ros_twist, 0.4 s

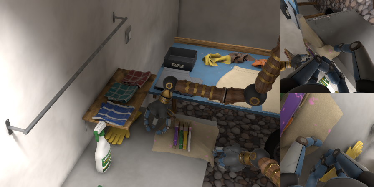R 684 -143 935, 25 32 -91, 96 3 28, 32, tips 0 -36 174, -26 0 109, 0 15 179, 17 0 140. L 312 -50 937, 61 -47 -64, -72 0 -69, 42, tips 0 42 176, -27 0 110, 0 -20 179, 15 0 140. Base. Camera 279 1205 2206, 26 -76 -59, -95 -32 -1

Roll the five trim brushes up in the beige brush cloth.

right_twist: {linear: {x: -0.007, y: -0.013, z: 0.031}, angular: {x: 0.00, y: 0.00, z: 0.00}}
right_gripper: {position: 0.032}
right_thumb: {thumb_x: 0.000, thumb_y: 0.000, thumb_z: 0.000}
right_index: {index_x: 0.000, index_y: 0.000, index_z: 0.000}
right_middle: {middle_x: 0.000, middle_y: 0.000, middle_z: 0.000}
right_ring: {ring_x: 0.000, ring_y: 0.000, ring_z: 0.000}
left_twist: {linear: {x: 0.003, y: 0.010, z: 0.062}, angular: {x: 0.02, y: 0.15, z: 0.04}}
left_gripper: {position: 0.042}
left_thumb: {thumb_x: 0.000, thumb_y: 0.000, thumb_z: 0.000}
left_index: {index_x: 0.000, index_y: 0.000, index_z: 0.000}
left_middle: {middle_x: 0.000, middle_y: 0.000, middle_z: 0.000}
left_ring: {ring_x: 0.000, ring_y: 0.000, ring_z: 0.000}
cmd_vel: {linear: {x: 0.000, y: 0.000}, angular: {z: 0.000}}
